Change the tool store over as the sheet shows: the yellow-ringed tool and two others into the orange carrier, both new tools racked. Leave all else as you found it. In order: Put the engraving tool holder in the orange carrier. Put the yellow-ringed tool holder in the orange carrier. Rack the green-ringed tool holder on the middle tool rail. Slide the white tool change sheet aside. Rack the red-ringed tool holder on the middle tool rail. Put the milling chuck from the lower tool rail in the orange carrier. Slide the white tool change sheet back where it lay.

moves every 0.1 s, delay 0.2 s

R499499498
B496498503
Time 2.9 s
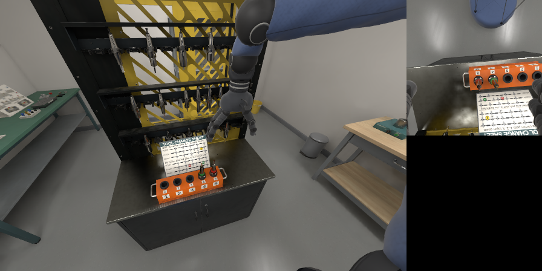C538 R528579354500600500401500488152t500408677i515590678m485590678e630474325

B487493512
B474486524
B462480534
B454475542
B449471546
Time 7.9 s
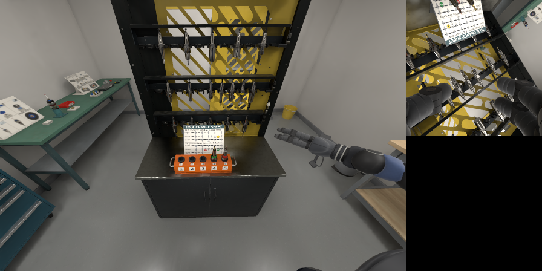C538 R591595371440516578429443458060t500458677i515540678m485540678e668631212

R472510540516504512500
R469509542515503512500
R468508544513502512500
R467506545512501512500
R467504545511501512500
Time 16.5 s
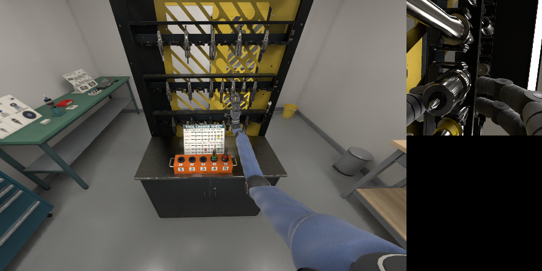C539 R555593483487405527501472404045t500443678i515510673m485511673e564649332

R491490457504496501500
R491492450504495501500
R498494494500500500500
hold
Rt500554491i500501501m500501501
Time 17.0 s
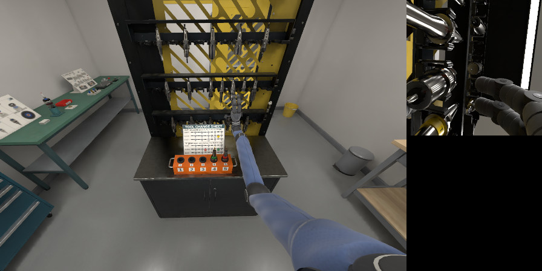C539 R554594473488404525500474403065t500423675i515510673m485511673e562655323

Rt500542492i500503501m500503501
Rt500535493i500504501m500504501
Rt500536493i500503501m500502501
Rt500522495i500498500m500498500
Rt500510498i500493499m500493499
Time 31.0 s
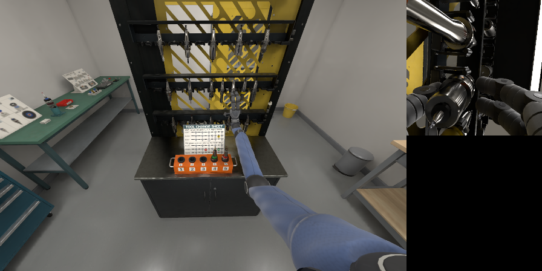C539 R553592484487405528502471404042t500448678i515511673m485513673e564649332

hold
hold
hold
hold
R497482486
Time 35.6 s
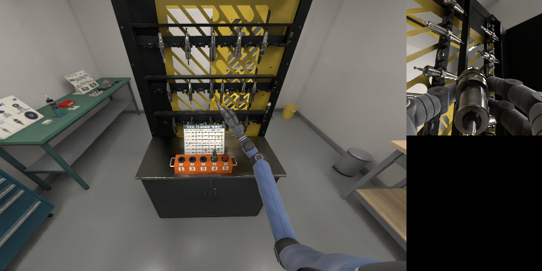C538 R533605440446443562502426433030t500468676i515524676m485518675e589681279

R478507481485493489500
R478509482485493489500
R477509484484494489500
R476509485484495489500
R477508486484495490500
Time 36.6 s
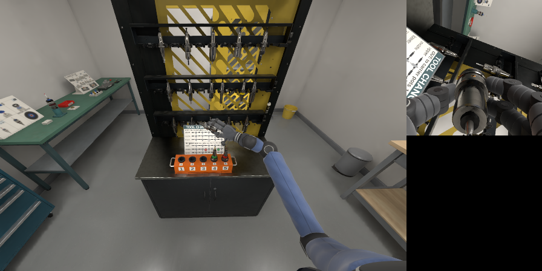C538 R509619423423508563477404483030t500467677i515523676m485517675e614670283

R479511491483500489500
R479510491483501489500t500524492i500483493m500493497
R479510491483502489500
R480510492484502489500
R481510493484503489500e485470550
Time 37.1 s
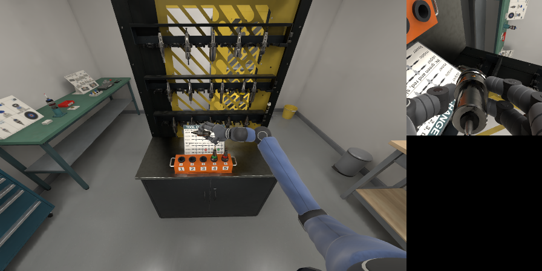C538 R498628419428540557459410512030t500467677i515523676m485517675e618658302

R482510494484504488500e480469551
R483509495484505488500e479466550
R485507495486505490500e485463544
R488505496488505491500e499454541
R491504496490505492500e510445539
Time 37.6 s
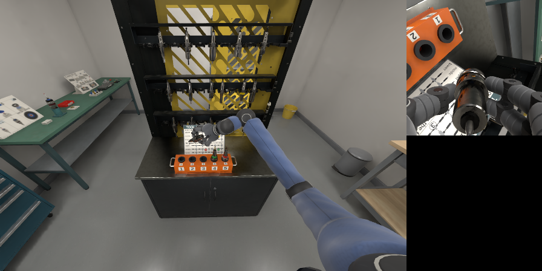C538 R489636416443568546445427539030t500467677i515523676m485517675e610644326

R492503497490505492500e511438539
R492505496490504492500e506439536
R492504497490505492500e501439534
R491504496490505493500e496440531
R492503497490505493500e492442528
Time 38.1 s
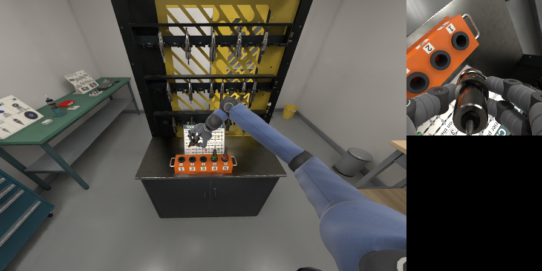C538 R485641414458583537439444556030t500468677i515523676m485517675e612616346

R493503497490506492500e486443527
R493504497489507491500e480443526
R493504498489507491500e473442525
R492505498488507490500e468442523
R493506498487508489500e462442521
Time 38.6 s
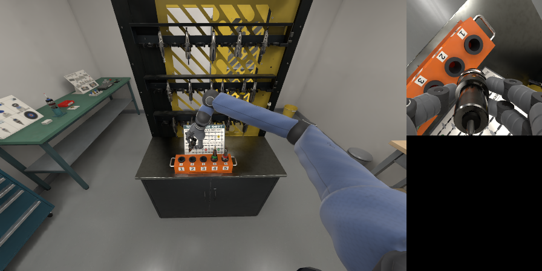C538 R482646413475594525440465572030t500468677i515524676m485518675e605585361

R493506498487509489500e455445519
R494505499487509489500e453451515
R496501499491507492500e464468510
R499497499496503496500t500521493i500480493e482487505
R501496498
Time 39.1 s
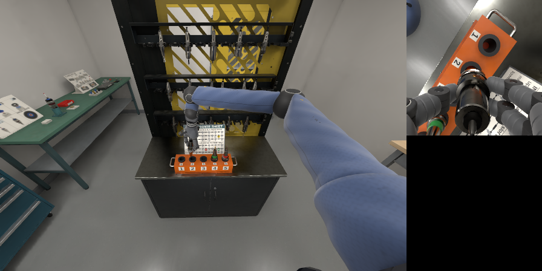C538 R479652413496600505449494586030t500469677i515525676m485519675e585556371

hold
hold
R498497500500500499500
R498499501
R499500502500500498500e493494502
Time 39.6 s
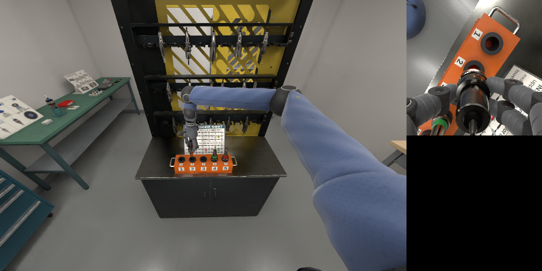C538 R480652413498600503450496586030t500469677i515525677m485519675e581553372

R500500502
R500499502499500499500
R500501501499500499500
R500502500
R499502499500500499500e494491501
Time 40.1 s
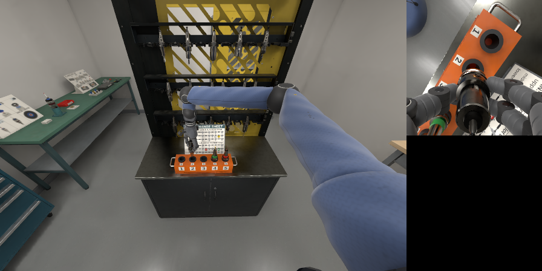C538 R480654415501600502450499586030t500469677i515525677m485519675e578551373

R499501500e494488501
R498500500
R500502498
R500502498
R500501499
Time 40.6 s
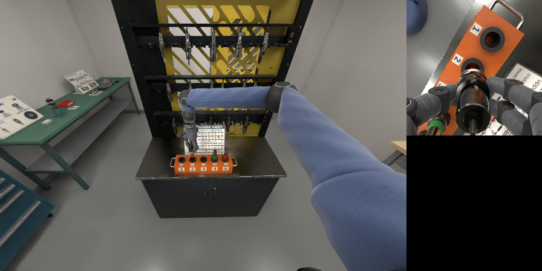C538 R480658415502600502450499586030t500469677i515525677m485519675e576550373

R499500499
Re495493500
Re495491500
hold
hold
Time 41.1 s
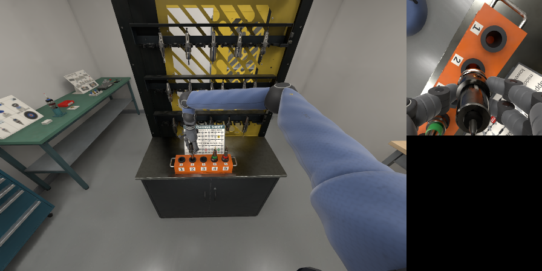C538 R480660415502600502450499586030t500469677i515525677m485519675e576551373

R500504499
R499513499
R499519498
R499518499
R499518498
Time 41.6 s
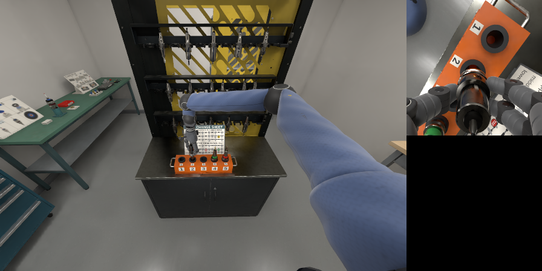C538 R480664415502600502450499586030t500469677i515525677m485519675e575552373

R499517498
R499513498i500479491m500491496
R499512499t500518495i500482493m500492497
R499506499t500507498i500492498m500497499
Rt500499500i500501500m500501500
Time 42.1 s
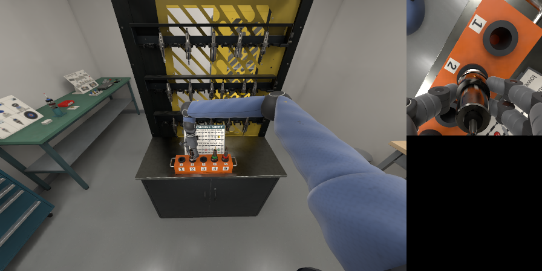C538 R480675415502600502450499586030t500469677i515525677m485519675e574559373

Rt500498499i500502500m500502500
Rt500498500i500503500m500504500e485461502
Rt500497500i500504500m500505500e485460502
Rt500492500i500510501m500514502e485460502
Rt500491500i500510501m500514502e485460502
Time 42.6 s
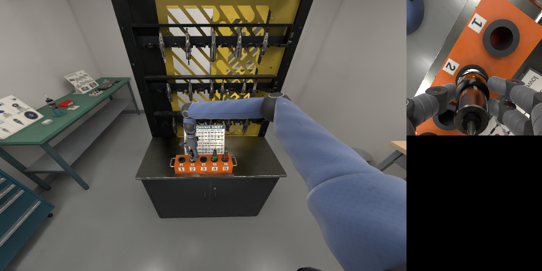C538 R480676415502600502450499586036t500466677i515527677m485521675e574560373

Rt500495500m500512502e485460502
Rt500500499m500507501e485460502
Rt500502500m500504501
hold
hold
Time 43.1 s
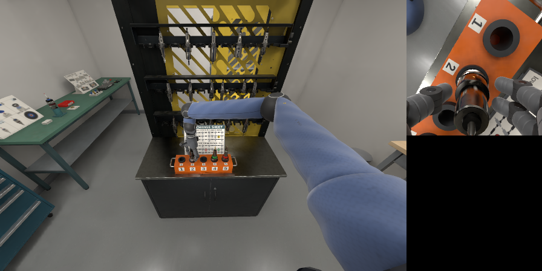C538 R480676415502600502450499586056t500459676i515537678m485537678e574560373

hold
hold
R500499499
R500500500
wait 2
R499498498
R499497498
R499487498e496485502
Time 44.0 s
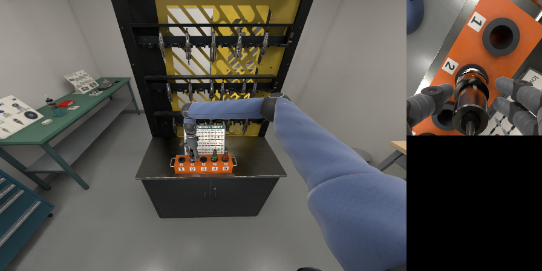C538 R480677416502600502450499586055t500460677i515538678m485538678e574561373

R499473498500499499500
R499464498
R499463498
R500465499
R502466500499499500500e489427496
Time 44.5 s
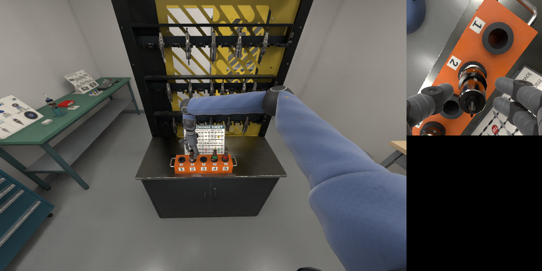C538 R480668415502600502449499586055t500460677i515538678m485538678e574553373

R507472502499493503500e496420493
R514472505499486506500e514442491
R520477506498482508500e533478491
R522484507498482509500e539502493
R521484509498483510500e540505492
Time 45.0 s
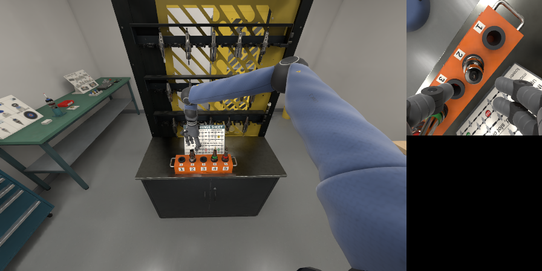C538 R483652416499600502440498580055t500460677i515538678m485538678e577527371

R519485509499483510500
R518484508500483510500
R518483507500484511500
R519484508500484512500
R521485509500485512500
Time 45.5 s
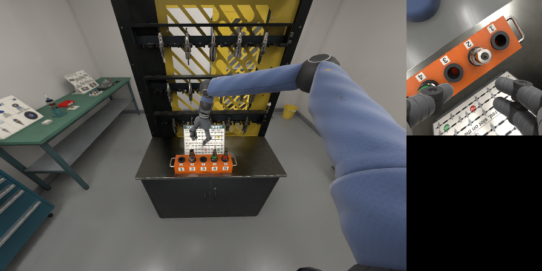C538 R493644421482598496419487557055t500460677i515538678m485538678e596526366

R521485509501485513500
R521486510501486513500
R521486510501487514500e524506490
R520487509501487515500
R521487510502488515500
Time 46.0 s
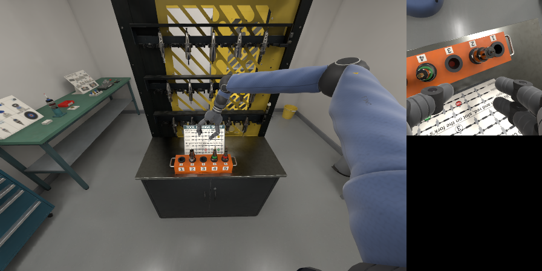C538 R504637426462592489411467533055t500460677i515538678m485538678e613528360

R521488510502488516500
R521488510503489517500
R521490510503491517500
R521490510502492517500
R520491510502492518500
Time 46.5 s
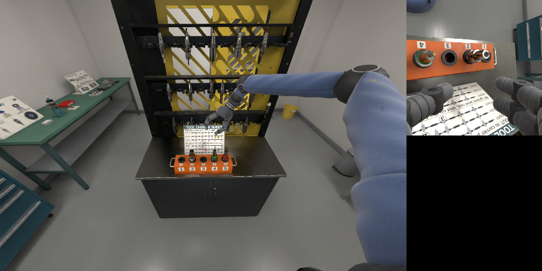C538 R515630432441579481419442511055t500460677i515538678m485538678e625533354

R520492511503494519500
R519492510503495519500
R519493510502496519500
R518494511502497519500
R518495510503498520500
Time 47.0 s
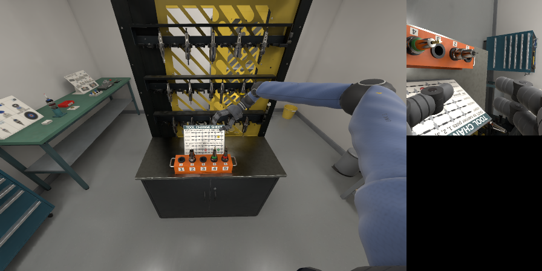C538 R525626438422557475441419498055t500460677i515538678m485538678e633542351

R517495509503499520500
R512497506501500514500
hold
R497498499500501501500
hold
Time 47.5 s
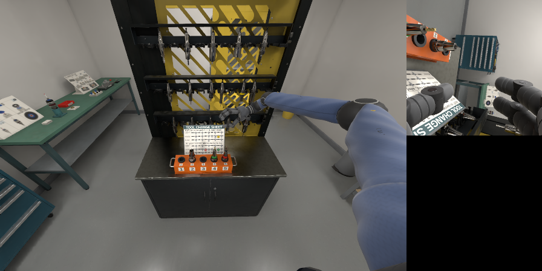C538 R534623444409531474470405492056t500460677i515538678m485538678e636557348

hold
R506498503501501508500
R513497508502502516500
R518498510502503519500
R516496510503504520500
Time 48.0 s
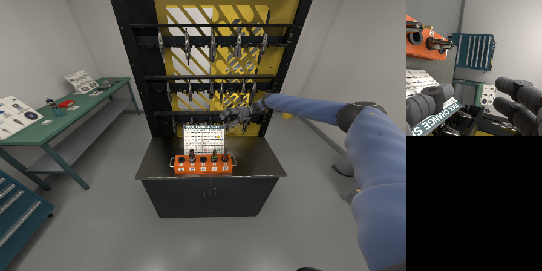C538 R535622445407526475475404492056t500460677i515538678m485538678e638561348

R515497509503505520500
R513497508502506520500
R513496508502507520500
R513497509502508519500
R512497509502509519500
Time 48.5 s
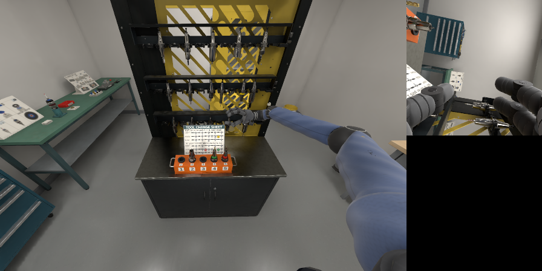C538 R543620451402494482508401488056t500460677i515538678m485538678e638584343

R510497509502511519500
R510496508502512518500
R509495507502512517500
R509494508502513516500
R508494508502514516500
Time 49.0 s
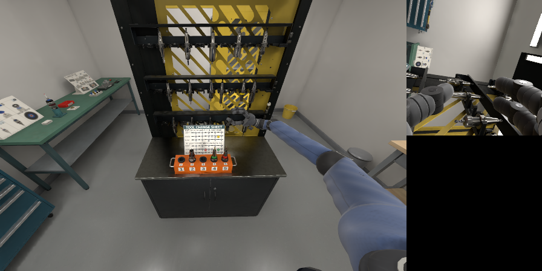C538 R550618457407464497536409480056t500460677i515538678m485538678e634610335

R507493507502516515500
R506493507502516514500
R506491507502517513500
R506490507502517513500
R505489506502518511500e473537481
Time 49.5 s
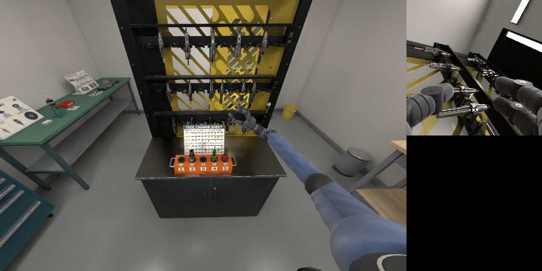C538 R555615462420442517550421465056t500460677i515538678m485538678e625634324

R504488506501519510500e473534482
R504487506501519510500e471531484
R503486505501519509500e469528487
R502485505502519508500e469525489
R502484505502520507500e469523491
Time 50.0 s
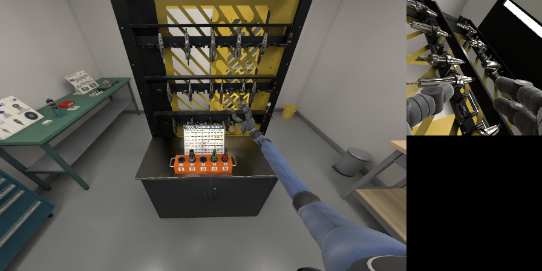C538 R559609467441428537549432446056t500460677i515538678m485538678e614653313

R502485505501520506500e469520493
R501483505501520505500
R501482504501520505500
R500482504501520504500
R500482504502520504500
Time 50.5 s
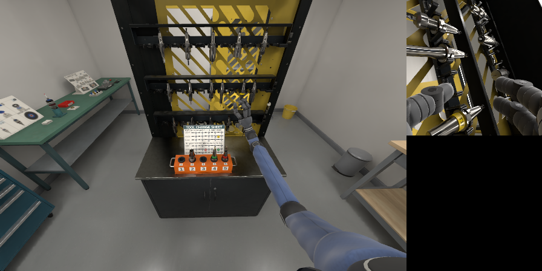C538 R562602471464422551534438430056t500460677i515538678m485538678e600663308

R500482504502519503500
R499488502501512502500
R499493500500505501500
R499497498
hold
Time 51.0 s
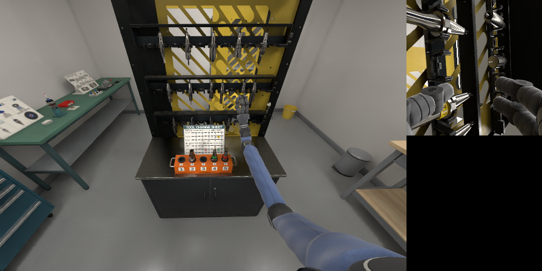C538 R563594474484420557513441421056t500460677i515538678m485538678e588667308

hold
hold
R497497499
hold
hold
